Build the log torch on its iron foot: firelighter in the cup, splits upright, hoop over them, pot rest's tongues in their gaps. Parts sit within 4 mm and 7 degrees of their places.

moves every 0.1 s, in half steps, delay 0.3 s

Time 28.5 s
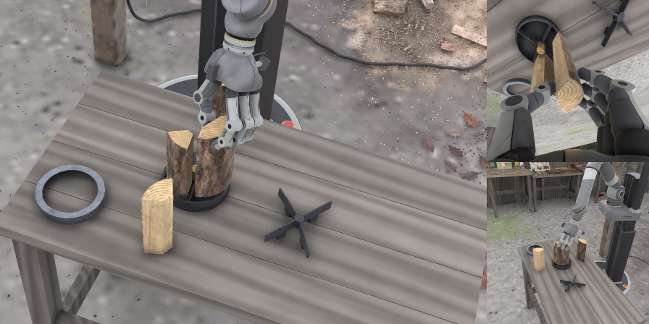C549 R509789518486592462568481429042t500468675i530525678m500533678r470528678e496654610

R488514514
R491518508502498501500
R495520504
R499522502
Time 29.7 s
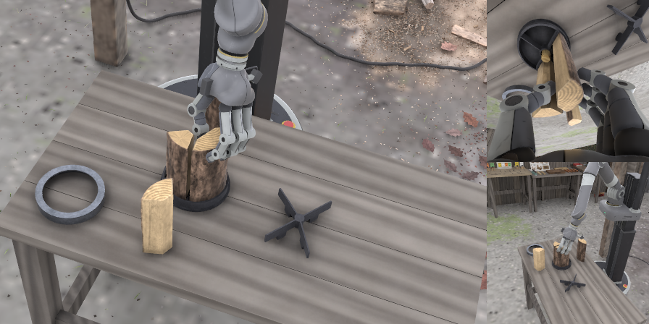C549 R506801521486592463569482430042t500468675i530525678m500533678r470528678e496659605

R500502500t500521493i500488496m500489497r500489497
Rt500507498i500496499m500496499r500496499
Rt500499500i500501500m500501500r500501500
Rt500498500i500502500m500502500r500502500
Rt500497500i500503500m500503500r500503500
Rt500496500i500504500m500504500r500504500
Rt500488500i500516500m500511500r500514500
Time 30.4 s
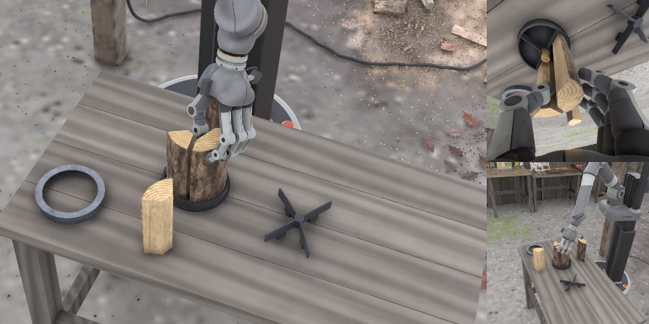C549 R506800521486592463569482430045t500466675i530527678m500534678r470530678e496659604

Rt500490500r500512500
Rm500505500r500508500
Rm500500501
R502494501m500498500
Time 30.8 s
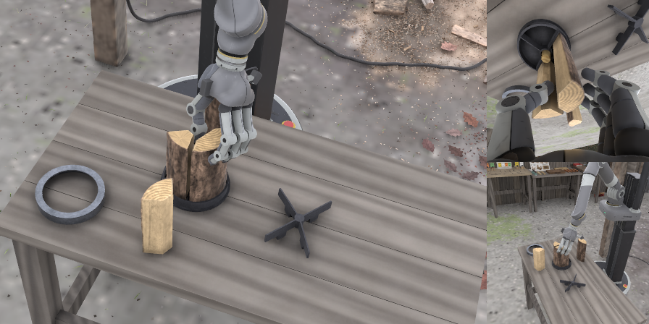C549 R506801521486592463569482430059t500460675i530536678m500541678r470538678e496660604

R504468505m500499500
R507438511
R511416522498506492500
R511412534496512482500
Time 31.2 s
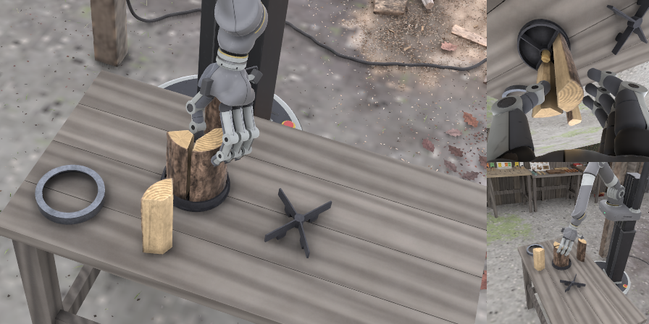C549 R506800521486592463569482430066t500455675i530543678m500544678r470543678e496659605

R507428541498518471500
R504448546499524461500e449464565
R501468551504526456500e447476557
R499484559510528458500e442488550
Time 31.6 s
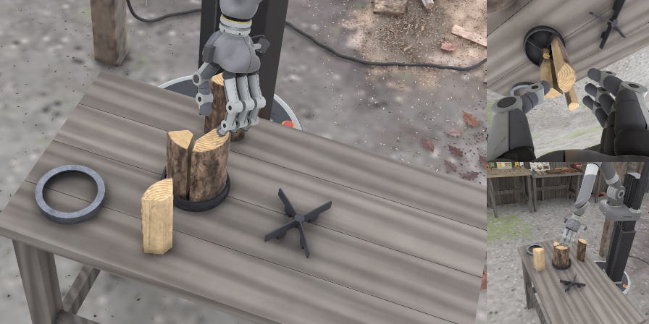C549 R509784526490592462564477427066t500455675i530544678m500543678r470543678e493649617

R498496565517530457500e436498540
R494510572527534456500e431506528
R492522578538538457500
R493532581546540464500
